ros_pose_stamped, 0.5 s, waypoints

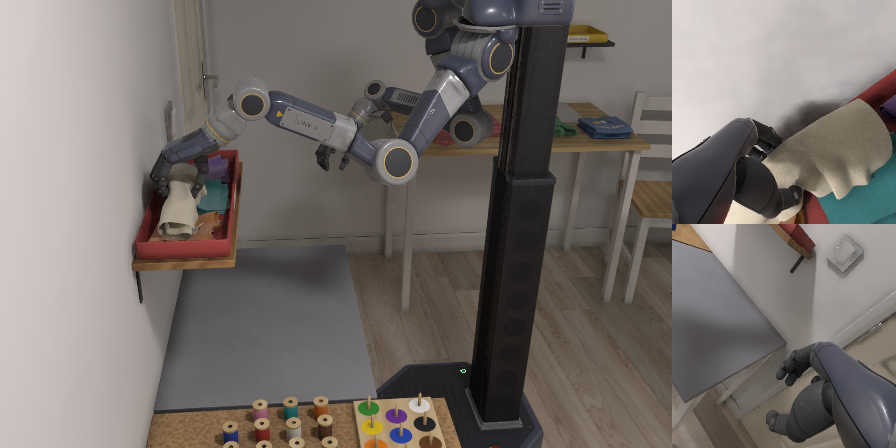R 345 -243 203, 19 8 -98, 89 41 20, 39, tips 15 20 124, 24 74 125, 6 74 125, -10 41 66, -22 39 59. L 699 339 392, 17 0 -99, -99 0 -17, 36, tips 16 -22 124, 21 -74 125, 4 -72 125, -12 -69 122, -27 -70 110. Base. Camera 515 1616 942, -8 -89 -44, -100 9 0
right_pose: {position: {x: 0.3453, y: -0.2426, z: 0.2029}, orientation: {x: 0.535, y: 0.838, z: 0.085, w: 0.056}}
right_gripper: {position: 0.0392}
right_thumb: {thumb_x: 0.0147, thumb_y: 0.0199, thumb_z: 0.1244}
right_index: {index_x: 0.0242, index_y: 0.0740, index_z: 0.1255}
right_middle: {middle_x: 0.0062, middle_y: 0.0742, middle_z: 0.1252}
right_ring: {ring_x: -0.0098, ring_y: 0.0405, ring_z: 0.0663}
right_little: {little_x: -0.0216, little_y: 0.0387, little_z: 0.0594}
left_pose: {position: {x: 0.6987, y: 0.3395, z: 0.3925}, orientation: {x: -0.704, y: 0.705, z: -0.059, w: 0.061}}
left_gripper: {position: 0.0358}
left_thumb: {thumb_x: 0.0160, thumb_y: -0.0219, thumb_z: 0.1240}
left_index: {index_x: 0.0211, index_y: -0.0737, index_z: 0.1250}
left_middle: {middle_x: 0.0043, middle_y: -0.0716, middle_z: 0.1248}
left_ring: {ring_x: -0.0123, ring_y: -0.0695, ring_z: 0.1223}
left_little: {little_x: -0.0271, little_y: -0.0698, little_z: 0.1096}
base: {forward: 0.0000, left: 0.0000, turn_left: 0.000}

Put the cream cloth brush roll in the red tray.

right_gripper: {position: 0.0394}
right_thumb: {thumb_x: 0.0148, thumb_y: 0.0200, thumb_z: 0.1244}
right_index: {index_x: 0.0242, index_y: 0.0740, index_z: 0.1254}
right_middle: {middle_x: 0.0061, middle_y: 0.0738, middle_z: 0.1251}
right_ring: {ring_x: -0.0098, ring_y: 0.0406, ring_z: 0.0660}
right_little: {little_x: -0.0214, little_y: 0.0387, little_z: 0.0594}
left_pose: {position: {x: 0.6986, y: 0.3395, z: 0.3928}, orientation: {x: -0.704, y: 0.705, z: -0.059, w: 0.061}}
left_gripper: {position: 0.0204}
left_thumb: {thumb_x: 0.0164, thumb_y: -0.0341, thumb_z: 0.1221}
left_index: {index_x: 0.0209, index_y: -0.0665, index_z: 0.1245}
left_middle: {middle_x: 0.0043, middle_y: -0.0697, middle_z: 0.1241}
left_ring: {ring_x: -0.0122, ring_y: -0.0681, ring_z: 0.1219}
left_little: {little_x: -0.0275, little_y: -0.0701, little_z: 0.1096}
base: {forward: 0.0000, left: -0.0001, turn_left: 0.000}
